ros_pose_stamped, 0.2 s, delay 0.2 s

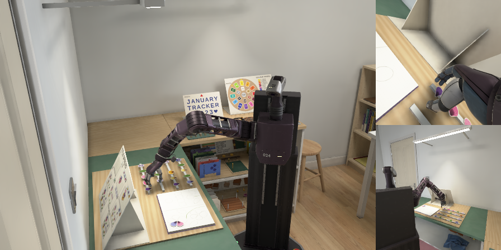R 281 -576 868, 2 6 -100, 69 -72 -3, 44, tips 12 11 105, 20 68 106, 5 68 106, -8 34 55, -18 33 50. Base. Camera 1697 -6 1819, -89 -24 -39, -25 97 -3
pose: {position: {x: 0.2813, y: -0.5757, z: 0.8682}, orientation: {x: -0.928, y: -0.370, z: -0.022, w: 0.023}}
gripper: {position: 0.0442}
thumb: {thumb_x: 0.0124, thumb_y: 0.0110, thumb_z: 0.1047}
index: {index_x: 0.0203, index_y: 0.0675, index_z: 0.1055}
middle: {middle_x: 0.0054, middle_y: 0.0679, middle_z: 0.1056}
ring: {ring_x: -0.0081, ring_y: 0.0335, ring_z: 0.0551}
little: {little_x: -0.0180, little_y: 0.0326, little_z: 0.0500}
base: {forward: 0.0000, left: 0.0000, turn_left: 0.000}

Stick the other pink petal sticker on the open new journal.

pose: {position: {x: 0.1963, y: -0.6471, z: 0.8565}, orientation: {x: -0.958, y: -0.286, z: -0.028, w: 0.006}}
gripper: {position: 0.0443}
thumb: {thumb_x: 0.0124, thumb_y: 0.0109, thumb_z: 0.1047}
index: {index_x: 0.0201, index_y: 0.0677, index_z: 0.1056}
middle: {middle_x: 0.0054, middle_y: 0.0675, middle_z: 0.1052}
ring: {ring_x: -0.0082, ring_y: 0.0336, ring_z: 0.0544}
little: {little_x: -0.0179, little_y: 0.0326, little_z: 0.0501}
base: {forward: -0.0001, left: 0.0000, turn_left: 0.000}
